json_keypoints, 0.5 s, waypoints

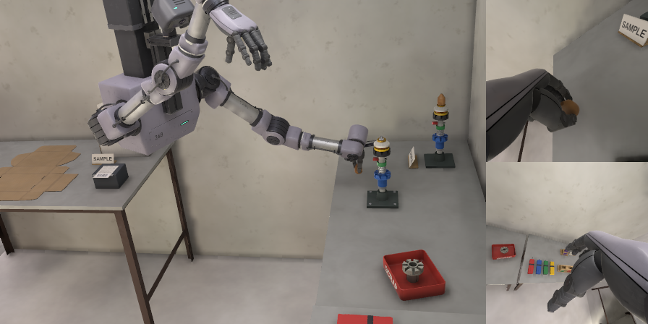R 607 -156 1541, 0 0 -100, 100 0 0, 96, tips 15 -12 123, 26 105 124, 5 106 125, -16 106 122, -40 102 103. L 413 668 812, 0 0 -100, 65 -76 0, 24, tips 15 -27 124, 22 -67 125, 5 -66 125, -11 -40 60, -27 -38 55. Base. Camera 1480 -1123 1912, -62 65 -44, 76 64 -13
{"right": {"points": [607.0, -156.1, 1661.2, 549.0, -156.1, 1541.3, 665.0, -156.1, 1541.2], "thumb": [15.0, -12.0, 123.1], "index": [25.9, 105.4, 124.4], "middle": [5.0, 106.3, 125.3], "ring": [-16.1, 106.2, 121.7], "little": [-39.7, 102.0, 103.2]}, "left": {"points": [412.9, 667.7, 931.9, 427.4, 650.8, 811.9, 398.6, 684.7, 811.9], "thumb": [14.7, -27.0, 124.1], "index": [22.3, -67.1, 125.2], "middle": [5.0, -65.7, 125.1], "ring": [-11.4, -40.0, 60.3], "little": [-27.1, -37.6, 55.2]}, "base": [0.0, 0.0, 0.000]}

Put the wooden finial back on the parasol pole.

{"right": {"points": [607.4, -156.0, 1661.6, 549.4, -155.9, 1541.6, 665.4, -156.0, 1541.6]}, "left": {"points": [468.4, 683.6, 1043.7, 477.3, 671.6, 923.8, 460.3, 695.6, 923.7], "thumb": [17.0, -43.5, 120.3], "index": [21.3, -57.5, 123.2], "middle": [5.0, -58.1, 122.7], "ring": [-11.5, -41.2, 56.6], "little": [-27.2, -38.8, 51.7]}}
